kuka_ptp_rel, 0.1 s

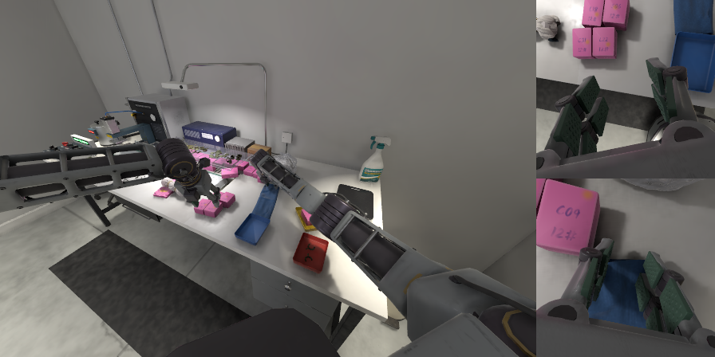R joints 64 12 -45 40 16 -78 65, 834 -303 792, 36 -39 -85, -73 -68 1, 40. L joints 109 30 -107 101 -95 64 -126, 613 22 946, 40 -16 -90, -35 -94 1, 60. Torso joints 246. Camera 99 -24 1352, 78 -27 -56, -33 -95 0

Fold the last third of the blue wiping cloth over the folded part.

R: PTP_REL {A1 0.19, A2 0.08, A3 0.10, A4 0.57, A5 0.00, A6 -0.69, A7 -0.05}
L: PTP_REL {A1 0.00, A2 0.07, A3 0.00, A4 0.03, A5 0.00, A6 -0.03, A7 -0.03}
